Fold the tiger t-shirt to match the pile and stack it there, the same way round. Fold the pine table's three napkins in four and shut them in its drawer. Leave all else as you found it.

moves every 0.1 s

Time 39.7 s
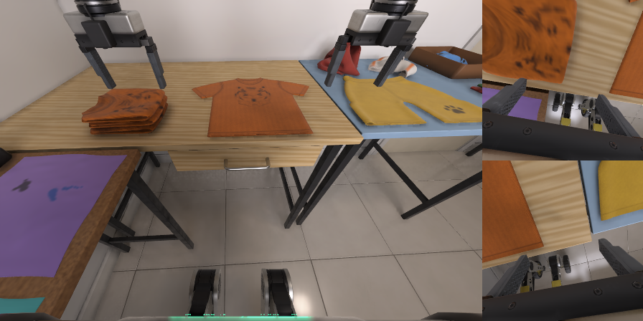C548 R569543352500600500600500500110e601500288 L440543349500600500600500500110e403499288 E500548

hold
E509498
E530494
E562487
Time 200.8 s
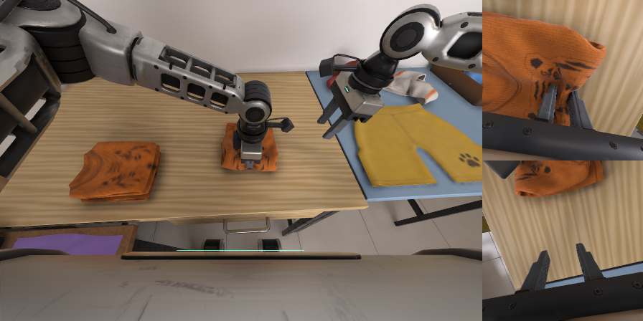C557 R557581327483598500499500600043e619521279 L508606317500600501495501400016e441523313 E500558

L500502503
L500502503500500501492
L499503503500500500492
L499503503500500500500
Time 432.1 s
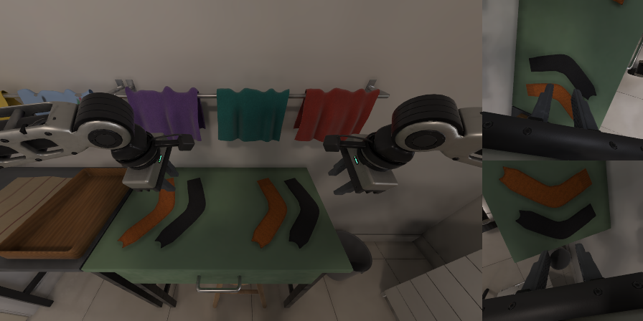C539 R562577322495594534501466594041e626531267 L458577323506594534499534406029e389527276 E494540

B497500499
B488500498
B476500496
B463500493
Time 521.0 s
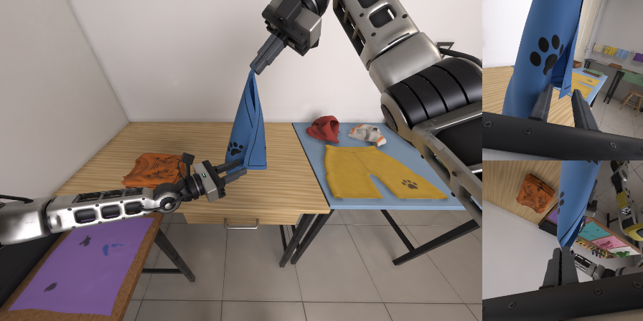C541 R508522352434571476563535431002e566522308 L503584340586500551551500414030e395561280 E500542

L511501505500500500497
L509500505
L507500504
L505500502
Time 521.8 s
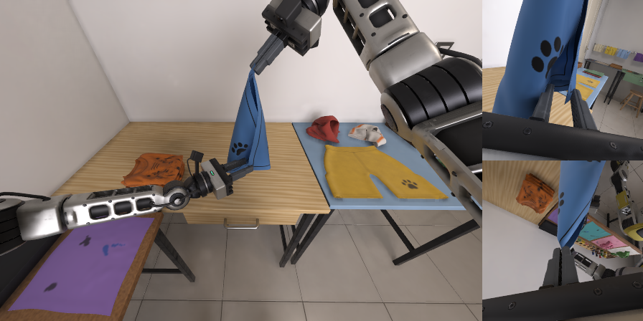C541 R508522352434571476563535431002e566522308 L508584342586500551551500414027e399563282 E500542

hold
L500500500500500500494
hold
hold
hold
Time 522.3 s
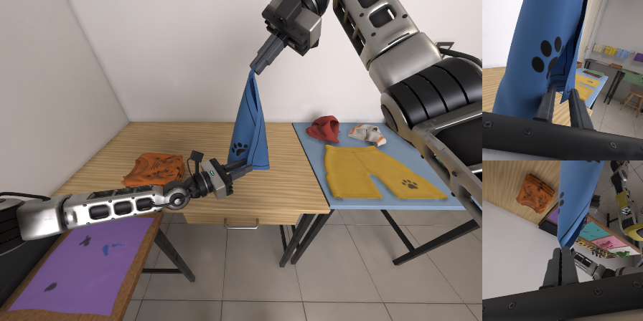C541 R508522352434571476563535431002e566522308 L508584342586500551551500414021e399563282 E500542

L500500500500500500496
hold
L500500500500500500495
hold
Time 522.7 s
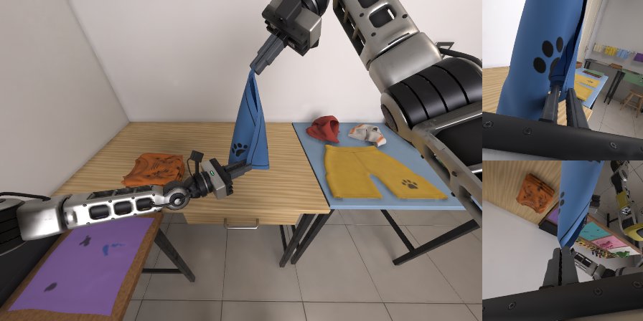C541 R508522352434571476563535431002e566522308 L508584342586500551551500414012e399563282 E500542

L500500499500500500487
hold
hold
hold
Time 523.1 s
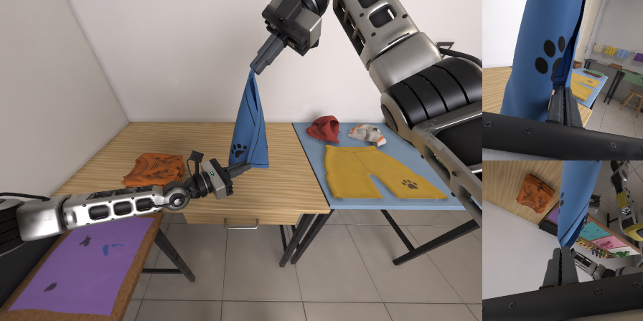C541 R508522352434571476563535431002e566522308 L508584342586500551551500414002e399563282 E500542

hold
hold
hold
hold
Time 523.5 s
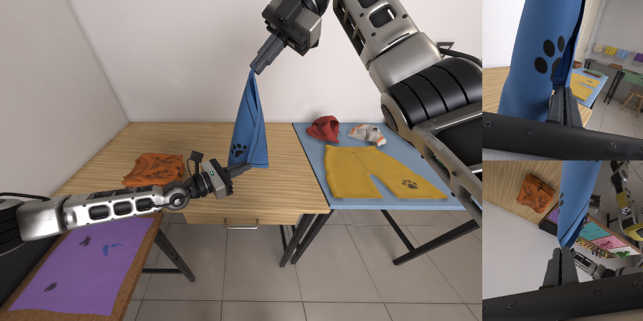C541 R508522352434571476563535431002e566522308 L508584342586500551551500414002e399563282 E500542

hold
hold
hold
hold
R501500500499501500500 L497499501500498502500
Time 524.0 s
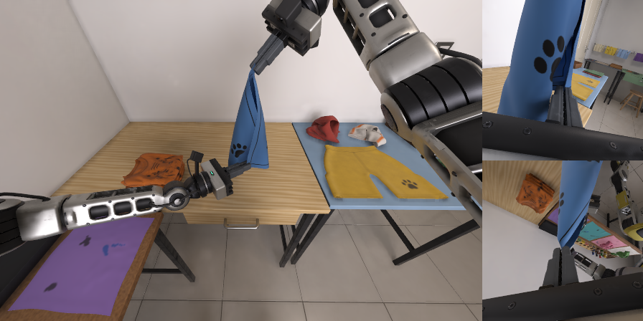C541 R509522352434571476563535431002e566522308 L508584342586500551551500414002e399563282 E500542

R502500499499503499500 L494498501500497504500
R503500499499505499500 L493496500500496505500
R504500500499505500500 L492495500499495505500e493486502
R504500500498505500500 L492495500499495506500e493479506
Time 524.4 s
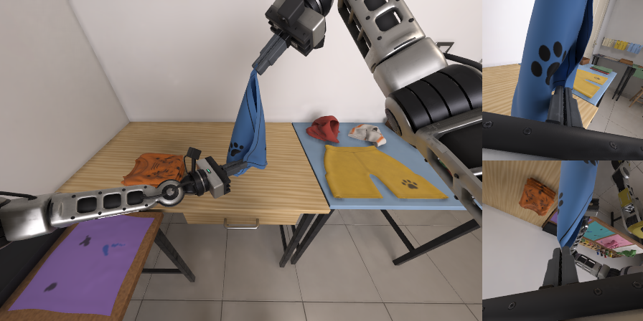C541 R510522351432571479558533426002e569524308 L504582342582507557557503418002e396561281 E500542

R504500499498506499500 L490496501499495507500
R505500499499507499500 L489496501499494508500
R505501499499507499500 L489495501499494508500
R506502500498507499500 L489494501499494509500
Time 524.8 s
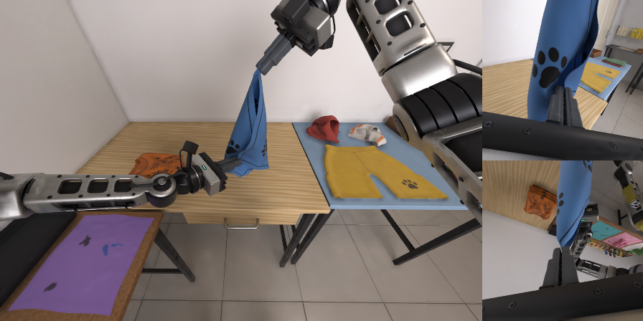C541 R512522351432571484551531420002e573526307 L500580342575517563563509423002e394548285 E500542

R505502500497508499500e512504497 L488493501499494509500
R506502500498509499500 L488493502499494509500
R506502499498509499500 L489492502499495509500
R507503499497509499500 L489492501498495510500
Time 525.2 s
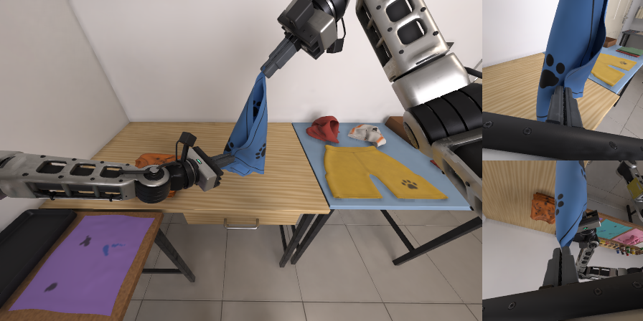C541 R514524351431572491540527412002e578529306 L494577343567528569567517428002e393536287 E500542

R507503500498509499500 L489492501498495510500
R507504499498509499500 L490492502498496510500
R507505499497510499500 L490491502498497510500
R506505500497510499500 L489491501498497510500
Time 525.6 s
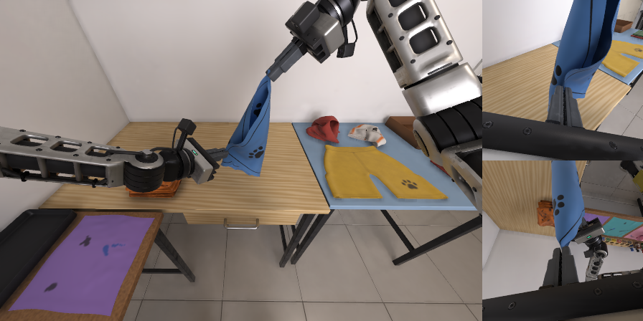C541 R518525351432573499527523407002e583532304 L490573343558540571568525431002e394523287 E500542

R507506500498510499500 L489491502498497510500
R507506499498511499500 L491491502497499510500
R508507499497511498500 L492492502497500510500e506473496
R508508499497510498500 L492492502497500510500e504478495
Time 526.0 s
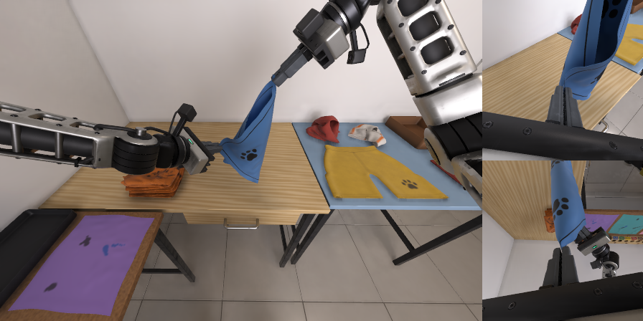C541 R521528350434575507512519403002e588534302 L485569344550550570564533431002e396511286 E500542

R507509499497510499500 L492493502497501510500e504480495
R507509499497511499500 L492493502496502510500e505480495
R507510500498511499500 L493493502496502510500e505481495
R507510500498511499500 L493493502496503510500e506482495
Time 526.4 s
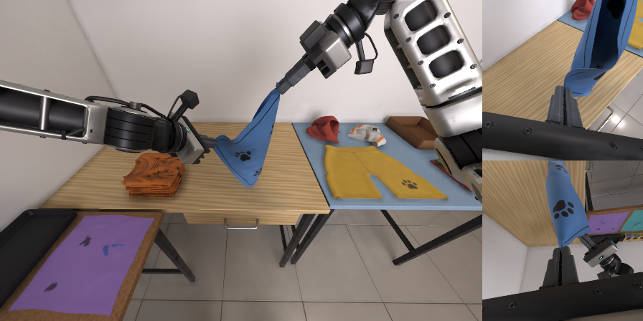C541 R524532350437576515496516401002e593537300 L482566345544561566557538427002e398502284 E500542

R507511499497511499500 L494494502496504509500e507482495
R507512499497510498500 L494494503495504508500e507483495
R507512499497510498500 L495495502495505508500e506486496
R507512499498510499500 L495495502495506509500e505491497
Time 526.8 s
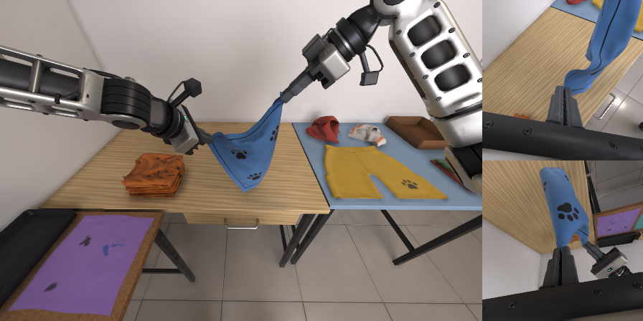C541 R527538350441578521481512403002e597540297 L480563346540571558547539421002e400495281 E500542

R507513499498510499500 L495495502495506508500e502497499
R507513500497510499500 L497495502494507507500e500502502
R507513500497509499500 L497496502494507507500e499506504
R506514500498509499500 L497497502494508507500
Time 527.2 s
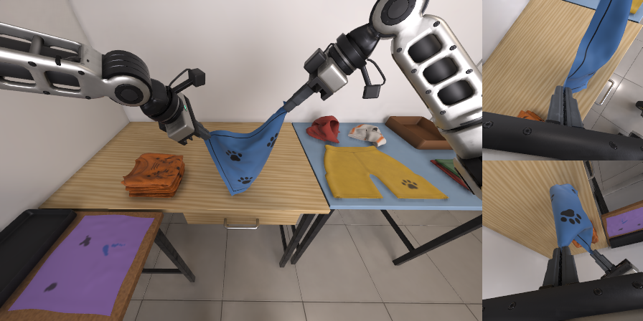C541 R530543349446580526467509406002e600542294 L478561347537580548534536413002e401495282 E500542

R506514499498509499500 L498497502494508506500
R506513499498509499500 L499496502494508506500
R506513499498508499500 L499497502494508506500
R506513499498508499500 L499498502494508505500
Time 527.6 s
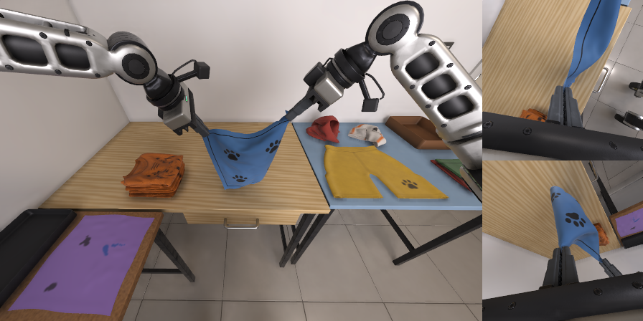C541 R532549349451581531455507411002e603545292 L477560348534587536520530407002e403497284 E500542

R504512500499507499500 L500498502494508504500
R501510500500505498500e485525504 L500498501495508504500
R504512499498506498500e467547508 L500498502495508504500
R506514499497507500500e472541503 L500499502495507503500
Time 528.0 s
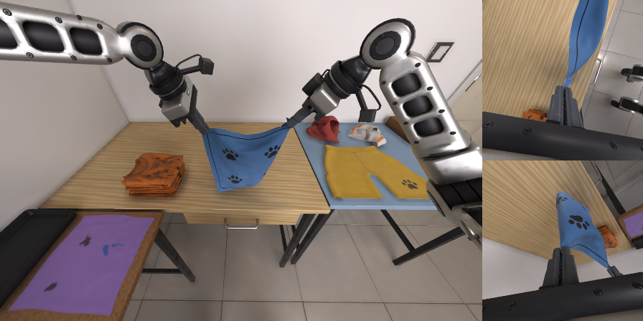C541 R534554349455583533447506415002e597556292 L477559349533591524507523403002e405499288 E500542

R506512500498507500500e485524499 L501499502495506503500
R504509500499505499500e489515499 L502498501496505503500
R502508500499504499500e487514500 L501499501497505503500
R501505500e491509500 L500499501498503501500
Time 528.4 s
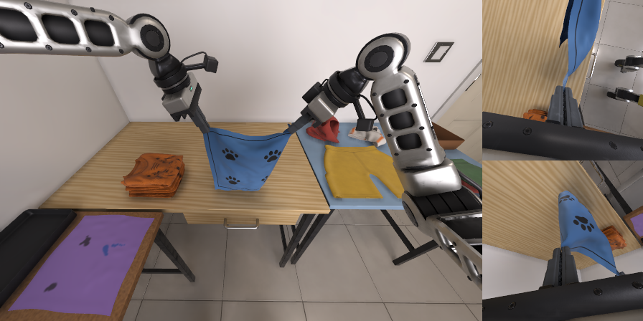C541 R536558349458584535441505419002e591564292 L478558349531594517499518402002e409499290 E500542

hold
hold
hold
hold
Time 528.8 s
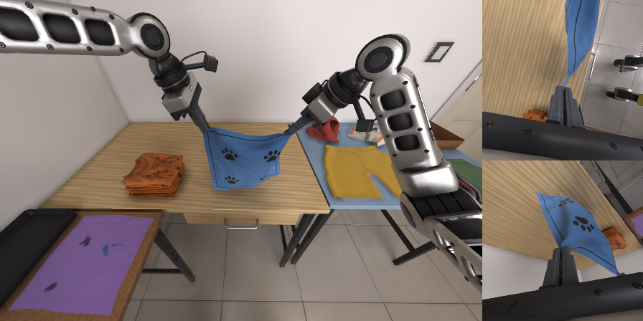C541 R536558349458584535441505419002e590565292 L478558349531594516499517402002e409500291 E500542

hold
hold
hold
hold
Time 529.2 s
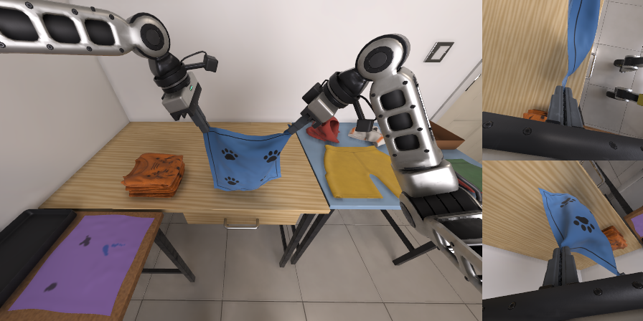C541 R536558349458584535441505419002e590565292 L478558349531594516499517402002e409500291 E500542

hold
hold
hold
hold
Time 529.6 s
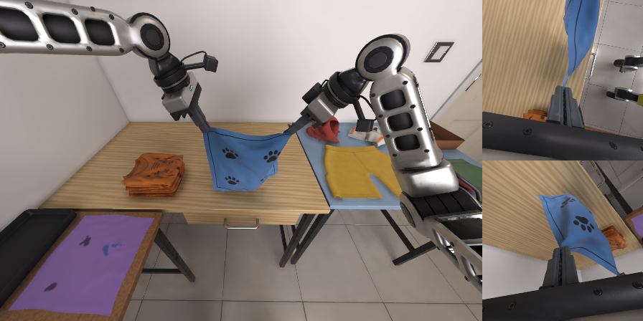C541 R536558349458584535441505419002e591565292 L478558349531594516499517402002e409500291 E500542

hold
hold
hold
hold
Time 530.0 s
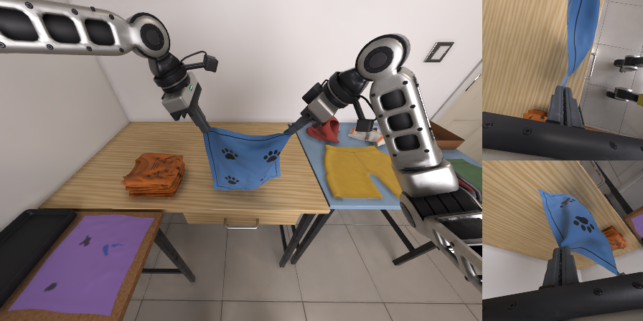C541 R536558349458584535441505419002e591565292 L478558349531594516499517402002e409500291 E500542

hold
hold
hold
hold
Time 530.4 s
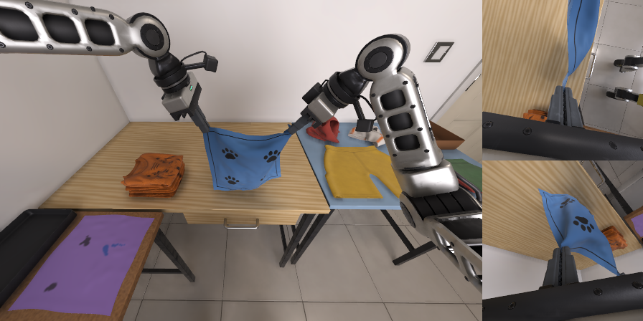C541 R536558349458584535441505419002e591565292 L478558349531594516499517402002e409500291 E500542

hold
hold
hold
hold
hold
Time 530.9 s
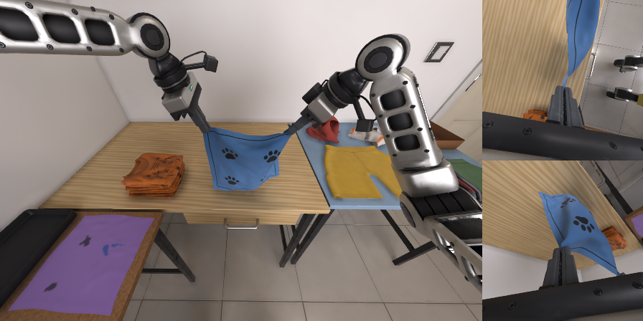C541 R536558349458584535441505419002e591565292 L478558349531594516499517402002e409500291 E500542

R501500484501497500500 L499501484
R501500468503494501500 L499501468
R501501463504493501500e509516484 L498501462e485492483
R501502466503492501500e509513484 L499502465e487492484
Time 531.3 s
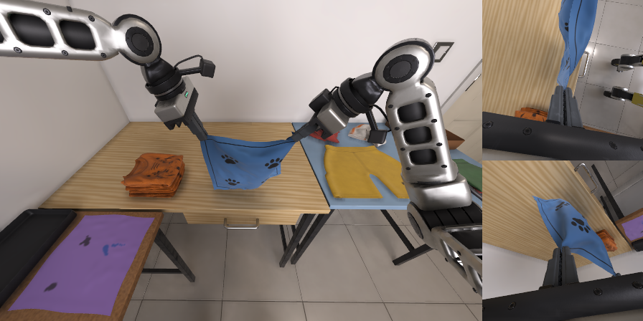C541 R536558338455582536447508416002e594569287 L478558339531593517499518402002e404497286 E500542

R501504469502492501500e517506482 L499504469e488496487
R501504471503492501500e525499480 L499504471e489498489
R501505473503492501500e525497479 L499504473e491498490
R500505476503492501500e518501480 L499505476e493498491
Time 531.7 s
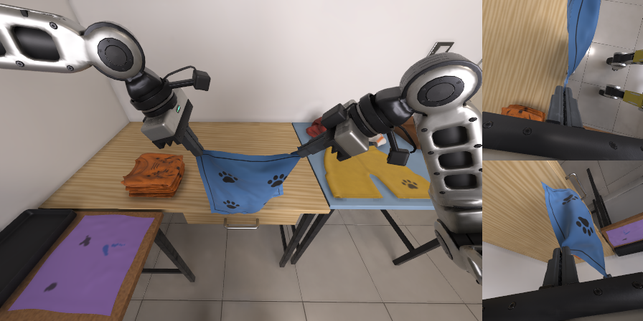C541 R537560325450580534457511410002e603570279 L477560326531594517499518402002e399496280 E500542

R500506480503492501500 L499506480
R500506483503492501500 L499506484
R500507487503492501500 L499507487
R500508490503493501500 L500508490
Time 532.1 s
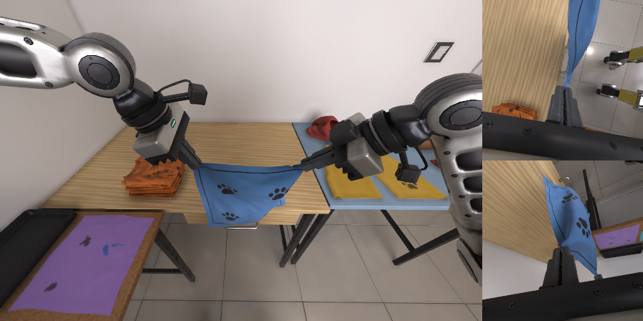C541 R536563318445577531468515407002e607573271 L477563318531594517499518402002e396496278 E500542

R500511493502496500500 L500511493
R500515495501498500500 L499515495
R500519497 L499519497
R500521498 L500521498e502503505
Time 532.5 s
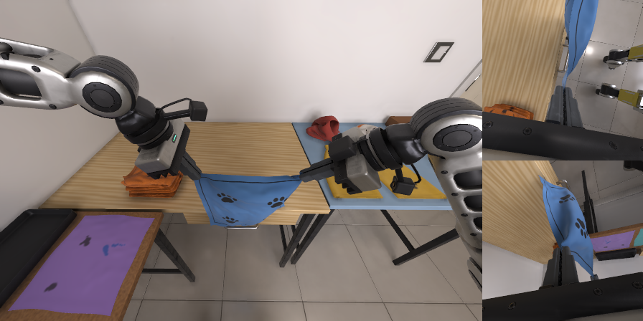C541 R536569315443576531472517406002e608577264 L476569316531594516499517402002e396498279 E500542

R501519498 L500519498
R501515499e496512489 L500515499
R500510502499502500500e493511495 L500510502
R500507506498504501500 L500506506501500500500e500508505
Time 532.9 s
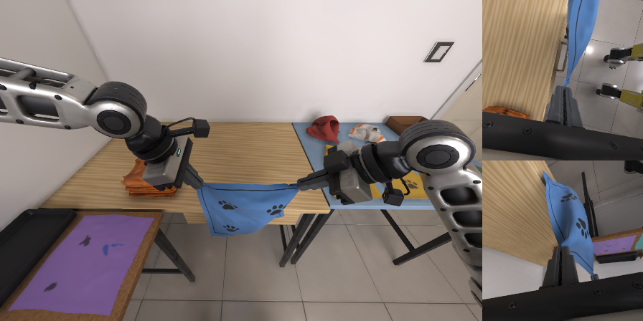C541 R537576315443576531470516406002e607581260 L476576315531594516499517402002e397499281 E500542

R500505511499504501500 L500504511502500500500e498512506
R500503516499504501500 L500503516502500500500
R500502521499505501500 L500503521
R500502524499505501500 L500502524502500500500
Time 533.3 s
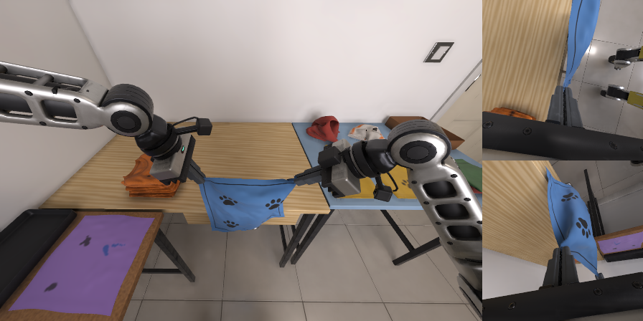C541 R537578322444576533464514408002e605582262 L477578322531593518499520402002e397503284 E500542

R501502527499504501500 L500502527
R500501528499504500500 L500502529502500500500
R500502530499504500500 L500502530502500500500
R500502530498504501500 L500501530502500500500e509503509
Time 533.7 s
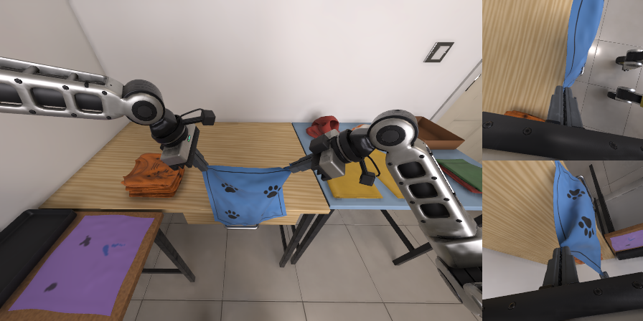C541 R537579334446577535458511410002e601581269 L477579334531593521499522402002e400506288 E500542

R501502530499505501500 L500501529502500500500e511503510
R501502528499505501500 L500503528502500500500e510505510
R500502526499505501500 L500503527502500500500e509506509
R500503524499504501500 L500503524502500500500e509506509
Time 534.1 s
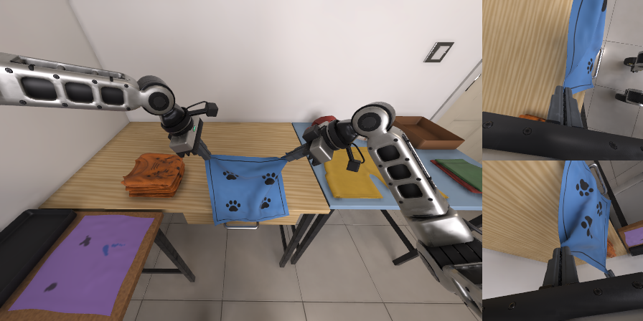C541 R537580346447577536452508413002e596579276 L477580347531592523499524403002e405508292 E500542

R501504523499504500500 L500504522502500500500e508506508
R500505521499504500500 L501505521502500500500
R500506519499503499500 L500505520502500500500
R500506519499503499500 L500506519502500500500
